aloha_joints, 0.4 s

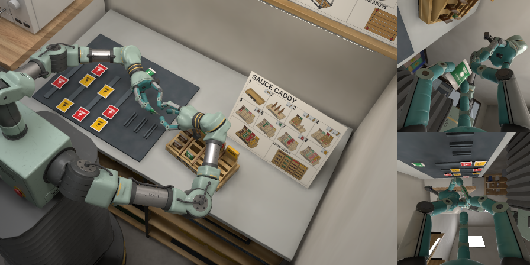R joints 51 53 -41 93 -83 92 29, 487 -192 217, -4 90 -44, -86 19 47, 29, tips 0 -23 147, 19 11 146, -19 11 146. L joints 71 12 -80 60 -55 82 -50, 495 -126 187, -45 -87 -22, 75 -50 43, 38, tips 0 25 146, 25 -13 148, -25 -12 147. Torso joints 345. Base. Camera -289 -754 1575, 48 26 -84, 58 -81 9
[1.237, 0.207, -1.401, 1.042, -0.952, 1.439, -0.880, 0.27, 0.000, 0.025, 0.146, 0.025, -0.013, 0.148, -0.025, -0.012, 0.147, 0.892, 0.925, -0.712, 1.615, -1.440, 1.604, 0.514, 0.20, 0.000, -0.023, 0.147, 0.019, 0.011, 0.146, -0.019, 0.011, 0.146, 0.345, 0.000, 0.000, 0.000]

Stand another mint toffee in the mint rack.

[1.223, 0.165, -1.384, 0.962, -0.939, 1.523, -0.985, 0.16, 0.000, 0.026, 0.147, 0.006, -0.010, 0.141, -0.005, -0.011, 0.140, 0.893, 0.924, -0.713, 1.614, -1.439, 1.605, 0.514, 0.20, 0.000, -0.023, 0.147, 0.019, 0.011, 0.146, -0.020, 0.011, 0.146, 0.345, 0.000, 0.000, 0.000]
